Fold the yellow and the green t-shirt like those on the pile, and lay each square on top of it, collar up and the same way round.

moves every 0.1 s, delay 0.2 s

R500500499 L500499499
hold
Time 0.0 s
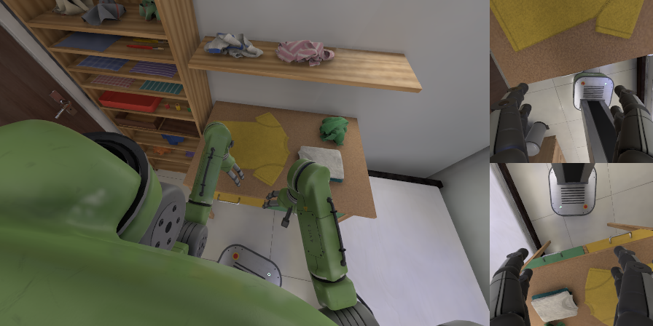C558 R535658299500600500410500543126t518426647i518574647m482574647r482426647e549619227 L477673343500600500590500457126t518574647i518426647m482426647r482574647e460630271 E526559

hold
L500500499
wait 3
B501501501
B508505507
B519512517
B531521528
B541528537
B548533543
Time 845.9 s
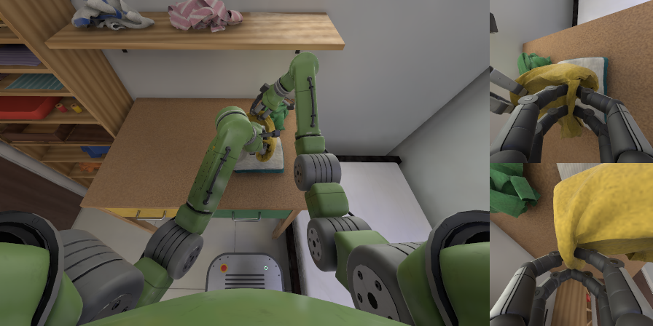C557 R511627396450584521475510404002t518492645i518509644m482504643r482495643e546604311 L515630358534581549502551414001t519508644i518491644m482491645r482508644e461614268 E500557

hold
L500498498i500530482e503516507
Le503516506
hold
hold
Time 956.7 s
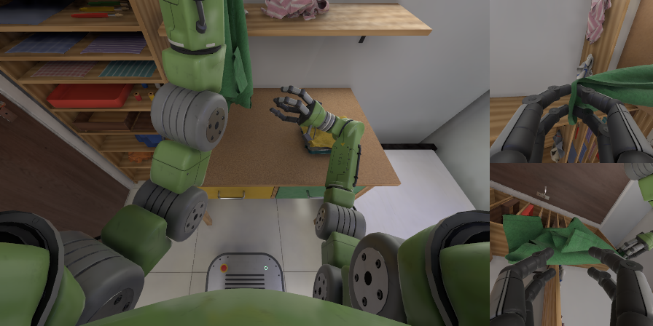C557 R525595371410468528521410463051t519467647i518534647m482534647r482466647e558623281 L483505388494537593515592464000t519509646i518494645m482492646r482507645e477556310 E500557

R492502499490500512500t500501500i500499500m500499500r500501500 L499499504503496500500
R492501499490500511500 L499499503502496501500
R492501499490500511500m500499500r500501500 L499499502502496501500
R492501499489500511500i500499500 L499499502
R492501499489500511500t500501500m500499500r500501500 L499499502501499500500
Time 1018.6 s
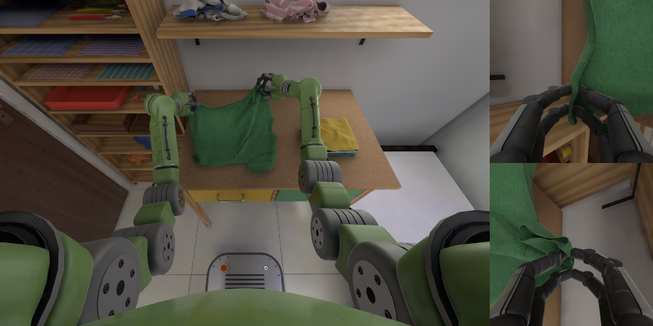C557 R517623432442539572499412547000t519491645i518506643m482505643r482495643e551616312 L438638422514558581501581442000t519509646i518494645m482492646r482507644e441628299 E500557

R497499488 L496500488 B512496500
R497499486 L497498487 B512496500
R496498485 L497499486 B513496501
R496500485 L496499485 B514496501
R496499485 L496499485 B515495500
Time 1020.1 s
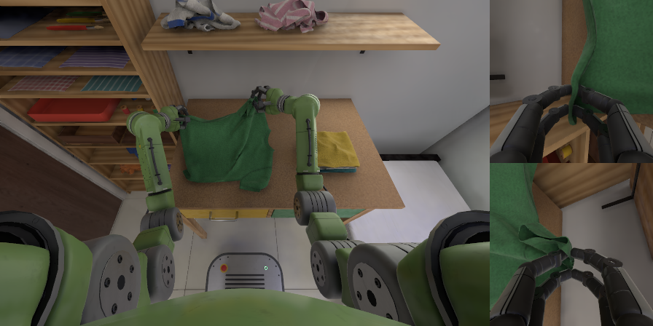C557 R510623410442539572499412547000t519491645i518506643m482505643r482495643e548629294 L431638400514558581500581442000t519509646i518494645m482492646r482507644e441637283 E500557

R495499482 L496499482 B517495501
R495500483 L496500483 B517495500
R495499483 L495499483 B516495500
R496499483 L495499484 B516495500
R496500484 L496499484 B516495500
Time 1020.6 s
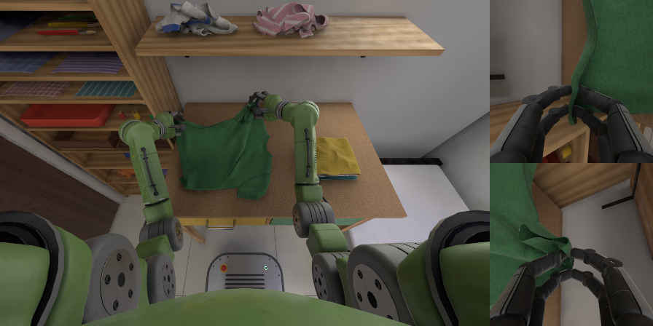C557 R507623400442539572500412547000t519491645i518506643m482505643r482495643e547632285 L428638390514558581500581442000t519509646i518494645m482492646r482507644e441639275 E500557

R496499484 L496499484 B515495500
R496499485 L496500485 B514495500
R496499485 L497499486 B514495500
R496499486 L497499486 B514496500
R497500487 L496499487 B513496501
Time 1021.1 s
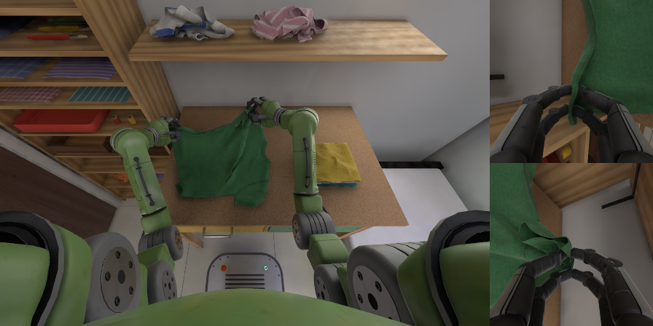C557 R505623392442539572499412547000t519491645i518506643m482505643r482495643e546634279 L426638382514558581500581442000t519509646i518494645m482492646r482507644e441641270 E500557

R497500488 L496500488 B512496500
R497499488 L497499488 B511496500
R497499488 L498499489 B511497500
R497499489 L498499489 B510497500
R497500491 L497499491 B509498500
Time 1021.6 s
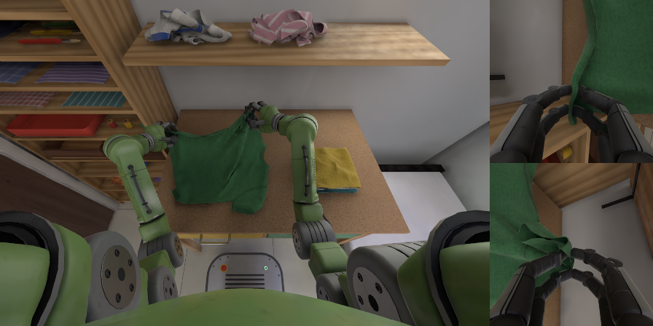C557 R503623386442539572499412547000t519491645i518506643m482505643r482495643e546636274 L424638376514558581501581442000t519509646i518494645m482492646r482507644e442641265 E500557

R498499492 L497500492 B508498500
R499498492 L498499493 B507498500
R499499493 L499499493 B506498500
R499499494 L500499494 B505498500
R499499495 L500499495 B503499500
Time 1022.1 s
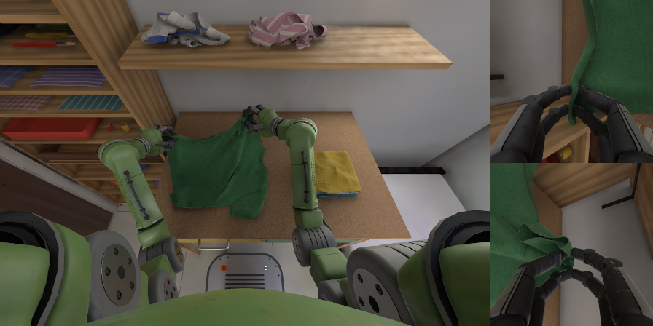C557 R502623383442539572499412547000t519491645i518506643m482505643r482495643e546636271 L423638373514558581500581442000t519509646i518494645m482492646r482507644e443642263 E500557

R500500496 L499499496 B502499500
B502499500
R500499498
hold
hold
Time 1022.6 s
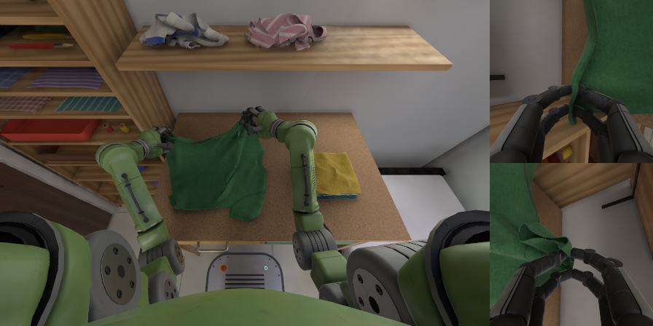C557 R502623381442539572499412547000t519491645i518506643m482505643r482495643e546637270 L422638372514558581500581442000t519509646i518494645m482492646r482507644e443642262 E500557

hold
hold
hold
hold
hold
hold
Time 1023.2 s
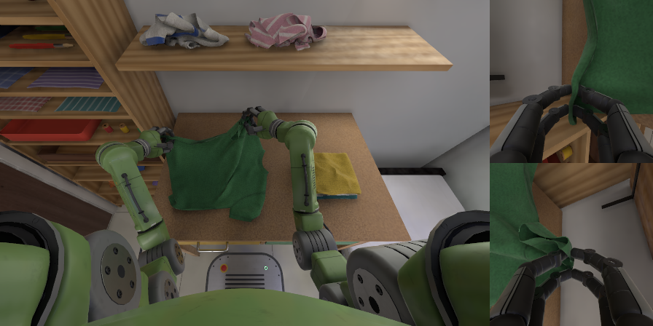C557 R502623381442539572499412547000t519491645i518506643m482505643r482495643e546637270 L422638372514558581500581442000t519509646i518494645m482492646r482507644e443642262 E500557

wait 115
R501505505 L500505504
R501512511499501500500 L500510509499499501500
R501515515498502499500 L501513512
R501514515 L501512512499499501500
R501514513499501499500 L501512511499499501500
R502514513 L501512510499498501500
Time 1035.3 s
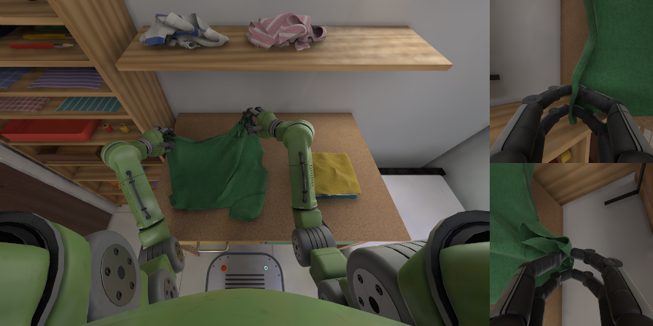C557 R502628386443540572500413549000t519491645i518506643m482505643r482495643e546637273 L422643376513559580500581441000t519509646i518494645m482492646r482507645e443642264 E500557

R502514513499501499500 L501511510
R502514513499502500500 L501511510499499501500
R501515513499502500500 L500511511499499501500
R501515513499502499500 L500511511499499501500
R501515513498501499500 L501511510499499501500
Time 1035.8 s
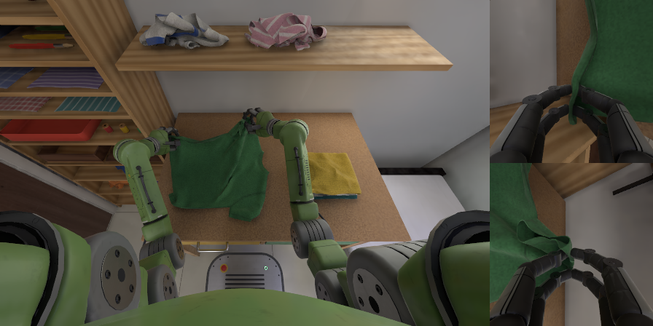C557 R502636394445542572500414551000t519491645i518506643m482505643r482495643e545637278 L422649382510561579500579439000t519509646i518494645m482492646r482507645e442642267 E500557

R502514513498501499500 L501510509
R502514513 L501511509499499501500
R502514513499501500500 L501510509
R502515513499502500500 L501509509500499501500
R502515513499502499500 L500510508500499501500
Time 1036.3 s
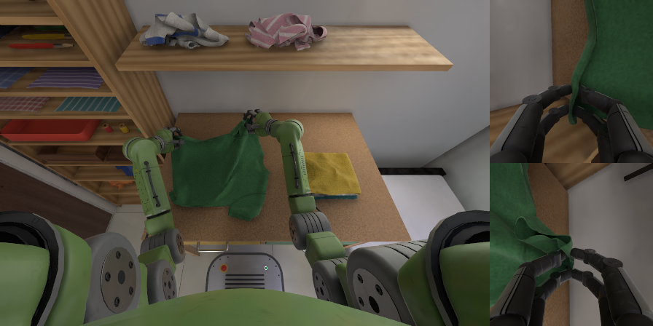C557 R503644402447545572499415553000t519491645i518506643m482505643r482495643e545635283 L422656388508562578500578437000t519509646i518494645m482492646r482507645e442642271 E500557

R502515513498501499500 L500510508
R502514513 L501509508499499500500
R503516512499501499500 L501509509
R503515512499501499500 L501509509499499501500
R502515513498501499500 L501509508
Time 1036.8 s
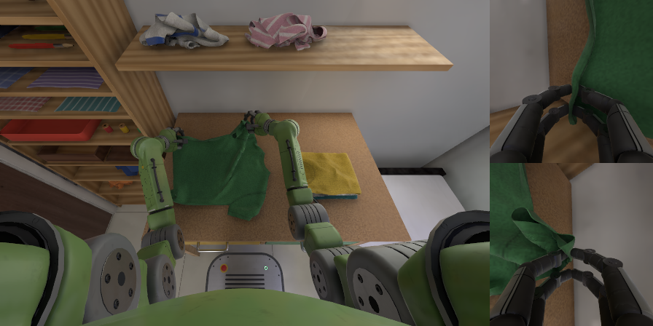C557 R504654410449548571500417555000t519491645i518506643m482505643r482495643e544634289 L422662393506563577501577436000t519509646i518494645m482492646r482507645e441642274 E500557

R502514513 L501508508
R502515513498501500500 L501509508
R503515513498502500500 L501508509499500500500
R503514513 L501508509
R502514513498501499500 L501507509
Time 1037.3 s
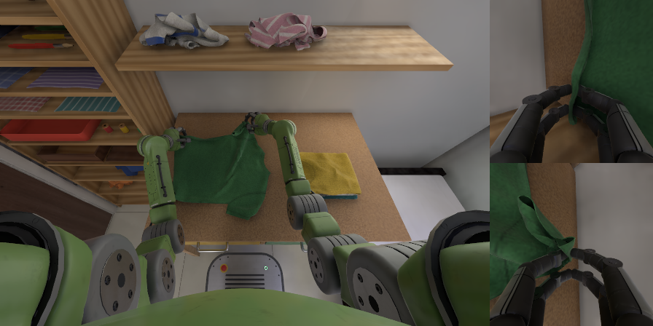C557 R505661417450550570500419558000t519491645i518506643m482505643r482495643e544631296 L422667398505564576500577436000t519509646i518494645m482492646r482507645e441641277 E500557

R502514513 L501508508499500500500
R502512512498501499500 L500506508
R502508507 L500504504
hold
L501499499
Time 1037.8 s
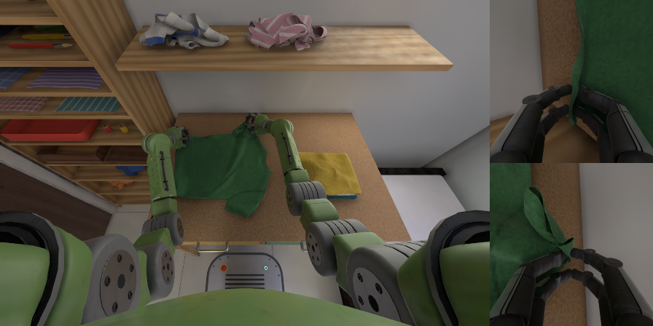C557 R506669424452553570500421561000t519491645i518506643m482505643r482495643e543626303 L423671402505566575500575434000t519509646i518494645m482492646r482507645e440640281 E500557

hold
hold
hold
hold
L500499500
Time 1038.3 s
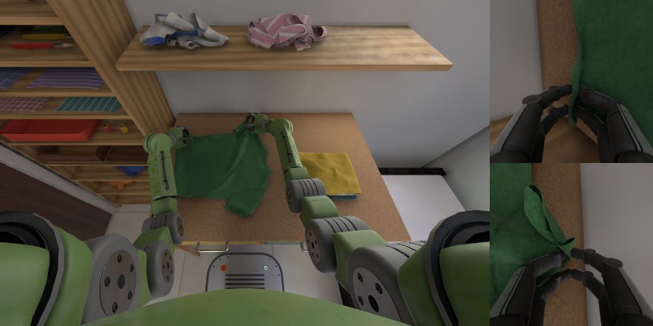C557 R506669424452553570500421561000t519491645i518506643m482505643r482495643e543626304 L423671403505565575500575434000t519509646i518494645m482492646r482507645e440640281 E500557

R501499499
hold
hold
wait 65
R500490496 L501496498
R500482494499501499500 L501493497499500500500
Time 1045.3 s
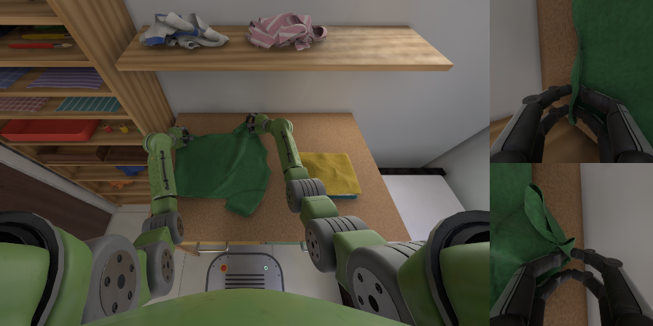C557 R506669424452553570500421561000t519491645i518506643m482505643r482495643e543626304 L423671403505566575500575434000t519510646i518495645m482492646r482507645e440640282 E500557

R500479492i500473484 L500491497
R500481491499502499500 L500492496
R500483489 L500493496
R500484488499501499500 L500493496
R501485487499501499500 L500494495
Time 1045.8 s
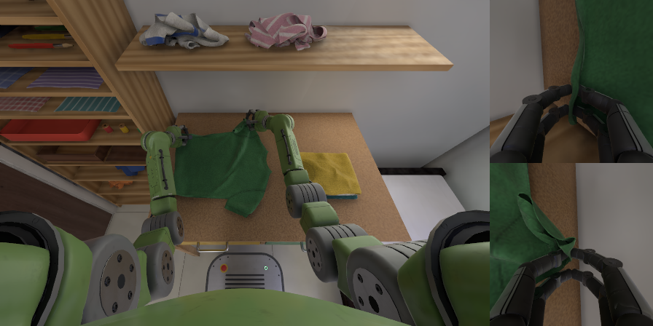C557 R506660419455555570500421562000t519491645i518506643m482505643r482495643e543628299 L423668401505566575500575434000t519510646i518495645m482492646r482507645e440639281 E500557

R500486485499501499500 L501494494499500501500
R500488482499501499500 L501495493
R500488481 L501495493
R500490481499501499500 L500496492
R500492480 L500496492
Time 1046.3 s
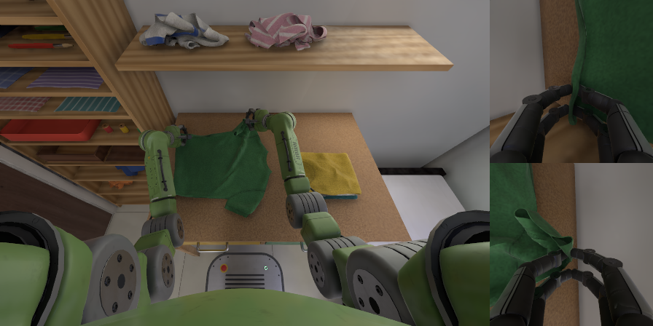C557 R506653411457557570500422563000t519491645i518506643m482505643r482495643e543630292 L423665399505567574500574433000t519510646i518495645m482492646r482507645e441640280 E500557

R500494480499501499500 L501497492
R500495481 L501497493
R500495481 L501498493
R500496480499501499500 L500498492499500499500
R500496479 L500498492
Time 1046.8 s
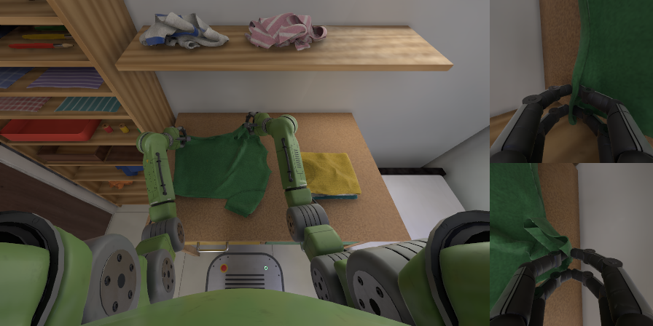C557 R506651402459558570500423564000t519491645i518506643m482505643r482495643e543633284 L423665395505567574500574433000t519510646i518495645m482492646r482507645e441641277 E500557

R500496479 L500498492
R501498479499501500500 L501499492
R501498480499501499500 L501499492
R500500479 L501499492
R500500479499501499500 L500500492
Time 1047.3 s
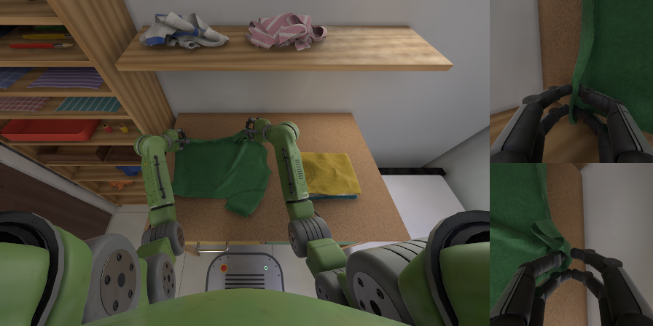C557 R506649391461560570500424565000t519491645i518505643m482505643r482495643e544636275 L423664392505568574500574432000t519510646i518495645m482492646r482507645e442641274 E500557

R500502479 L500500492
R500503480 L500500492499500500500
R500504480 L501501492
R500505480499501499500 L501501493
R500505480 L500502493
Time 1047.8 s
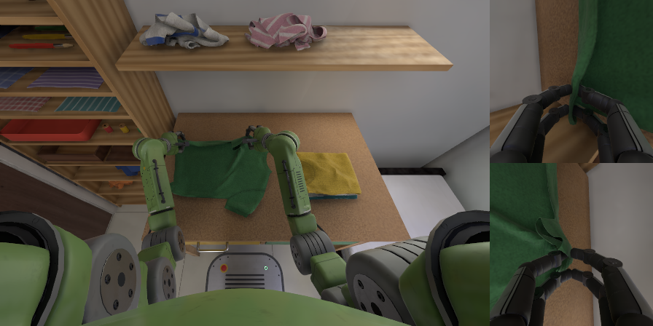C557 R506651381462561570500425566000t519491645i518505643m482505643r482495643e545638266 L423665388505568573500573432000t519510646i518495645m482492646r482507645e442642271 E500557

R500505481499501499500 L500502492
R500507481 L501502492
R500508481499501499500 L501502493
R500509481 L500503493
R501511482499501499500 L500504493
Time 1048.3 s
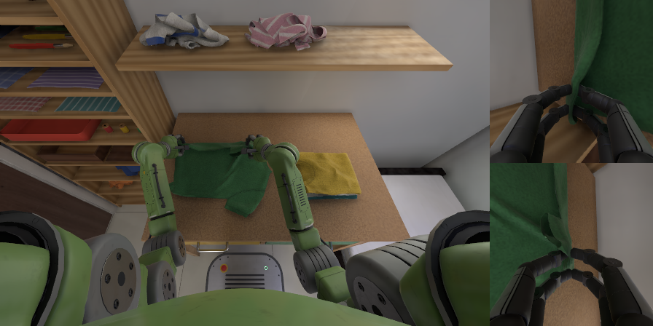C557 R505655370465563569500426567000t519491645i518505643m482505643r482495643e546639257 L423666384505568573500573432000t519510646i518495645m482492646r482507645e443643268 E500557

R501512483 L501504493499500500500
R500513484499501499500 L501504494
R500514486499501499500 L500505495
R500515489499501499500 L500506496
R500516491499501499500 L500506496
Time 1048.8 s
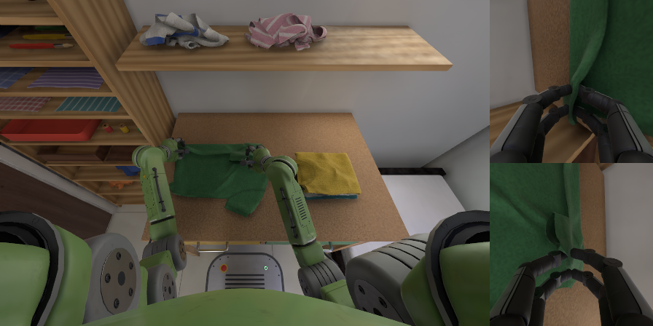C557 R506661363467565569500427568000t519491645i518505643m482505643r482495643e548640248 L423669382505569572500572431000t519510646i518495645m482492646r482507645e444644265 E500557

R500517491499501499500 L500506496
R500519492499501499500 L500506497
R500518493 L500506497499500501500
R500512496500501500500 L501504498
L501501499
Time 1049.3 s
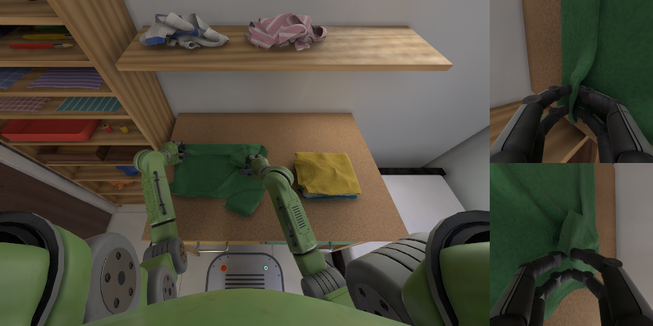C557 R506671359470566568500428570000t519491645i518505643m482505643r482495643e550641244 L423673380505570572500572430000t519510646i518495645m482492646r482507645e444644264 E500557

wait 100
Li500531480
hold
hold
hold
hold
hold
hold
hold
hold
hold
hold
hold
hold
hold
hold
hold
hold
hold
hold
hold
hold
hold
hold
hold
hold
hold
hold
hold
hold
hold
hold
hold
hold
hold
hold
hold
hold
hold
hold
hold
hold
hold
hold
hold
hold
hold
hold
hold
hold
hold
hold
hold
hold
hold
hold
hold
hold
hold
hold
hold
hold
hold
hold
hold
hold
hold
hold
hold
hold
hold
hold
hold
hold
hold
hold
hold
hold
hold
hold
hold
hold
hold
hold
hold
hold
hold
hold
hold
hold
hold
hold
hold
hold
hold
hold
hold
hold
hold
hold
hold
R500497500 L500497500
R500496502t500517491i500480489m500481489r500519489 L500496502t499481490i500524486m500528483r500475486
R500495503498500500500t500504498i500496499m500497499r500503499 L500496503498499500500t499495496i500505496m500509494r500493496
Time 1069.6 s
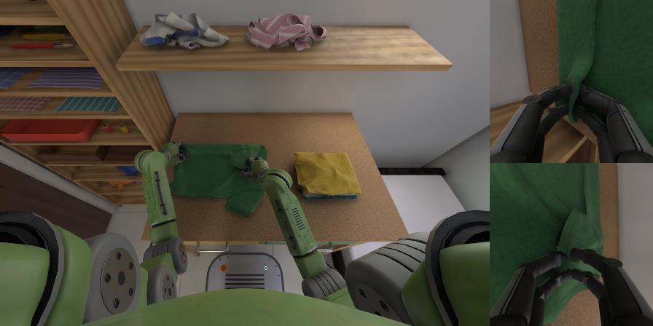C557 R505672359470566569500428570000t519491645i518505643m482505643r482495643e550641244 L423672380505570572500572430000t519510646i518495644m482492646r482507645e444644264 E500557

R501496502495500499500t500495501i500508503m500508503r500491503 L501496503496499500500t499501500i500494501m500498499r500504501
R501497502493500499500t500489502i500515504m500514504r500485504 L501496503494500500500t499508500i500485502m500489500r500512502
R500498503492500500500t500493502i500512504m500509503r500491503 L501497503492500500500t500506501i500488503m500492501r500510503
R500498503491500500500t500492501i500511502m500510502r500491502 L500497502491500499500t500509501i500488502m500489501r500512502
R501498501491500500500t500498500i500503500m500504500r500497500 L500497501491500499500t500503500i500496500m500496500r500504500
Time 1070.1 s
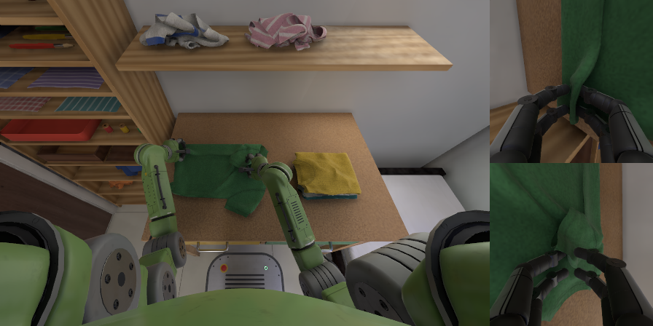C557 R505670361470573561500436577020t519482647i518518647m482516647r482483647e548640250 L423671382504577564500564423018t518517646i518483646m482484646r482516647e443642269 E500557

R501497499491500500500t500494500i500506500m500508500r500492500 L500498499490500500500t500507500i500493500m500493500r500507500
R501499496491500500500t500499500i500501500m500502500r500498500 L500498497490500501500t500502500i500498500m500498500r500502500
R500499494491500500500t500495500i500505500m500505500r500494500 L501498495491500500500t500505500i500495500m500495500r500506500
R500498492491500500500t500498500i500502500m500502500r500498500 L501498493492500500500t500502500i500497500m500497500r500503500
R501497491492500500500t500496500i500504500m500504500r500496500 L501497491492500500500t500504500i500496500m500496500r500505500
